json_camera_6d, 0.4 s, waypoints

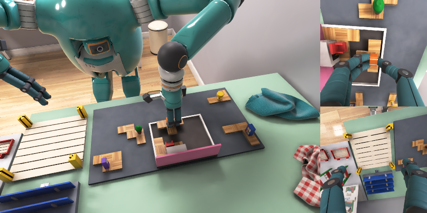R -377 -18 472, 5 67 74, 100 -8 1, 126, tips 0 -75 146, 12 74 147, -12 74 147. L 36 40 606, 3 68 73, -20 -71 67, 13, tips 0 15 145, 12 -15 146, -12 -15 146. Base. Camera 542, -4 -68 -74
{"right": {"position": [-0.377, -0.018, 0.472], "rotation": [-0.066, -0.734, 0.676, 0.997, -0.079, 0.011], "gripper": 0.126, "thumb": [0.000, -0.075, 0.146], "index": [0.012, 0.074, 0.147], "middle": [-0.012, 0.074, 0.147]}, "left": {"position": [0.036, 0.040, 0.606], "rotation": [-0.979, 0.166, -0.115, -0.200, -0.714, 0.670], "gripper": 0.013, "thumb": [0.000, 0.015, 0.145], "index": [0.012, -0.015, 0.146], "middle": [-0.012, -0.015, 0.146]}, "base": [0.000, 0.000, 0.000]}

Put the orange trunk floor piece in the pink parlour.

{"right": {"position": [-0.377, -0.018, 0.472], "rotation": [-0.066, -0.734, 0.676, 0.997, -0.079, 0.011], "gripper": 0.126, "thumb": [0.000, -0.075, 0.146], "index": [0.012, 0.074, 0.147], "middle": [-0.012, 0.074, 0.147]}, "left": {"position": [0.044, 0.035, 0.610], "rotation": [-0.978, 0.169, -0.125, -0.208, -0.706, 0.677], "gripper": 0.000, "thumb": [0.000, 0.003, 0.140], "index": [0.012, -0.006, 0.143], "middle": [-0.012, -0.005, 0.142]}, "base": [0.000, 0.000, 0.000]}
